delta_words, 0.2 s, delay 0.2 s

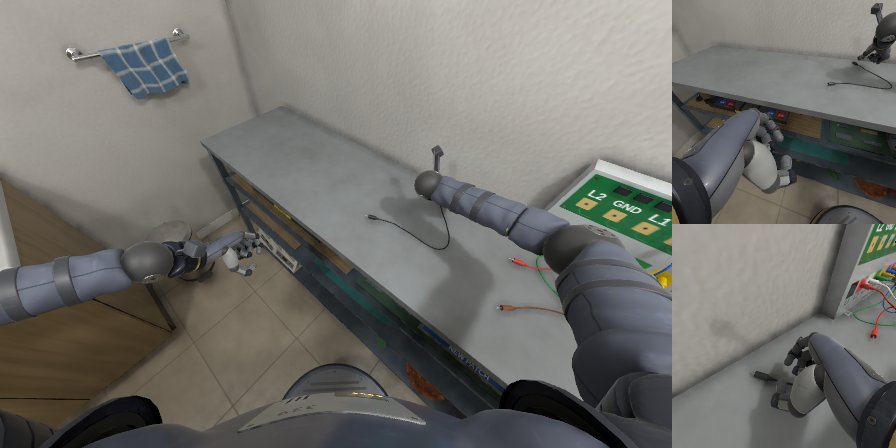R 368 551 552, 10 82 57, 98 0 -17, 13, tips 17 27 106, 17 67 108, 6 43 74, -10 40 66, -21 39 60. L -194 506 280, 57 82 -8, -14 0 -99, 13, tips 17 -27 107, 17 -67 107, 7 -44 74, -10 -40 66, -22 -39 60. Base. Head -2 52. Camera 596, 0 79 62, 100 0 0

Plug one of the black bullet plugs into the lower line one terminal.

R right 6 down 28 away 29 ccw 1 close 1t500500500m500501500r500500500l500500500 L right 0 open 1t500500500i501500500m500500500r500500500l500500499 B500500500
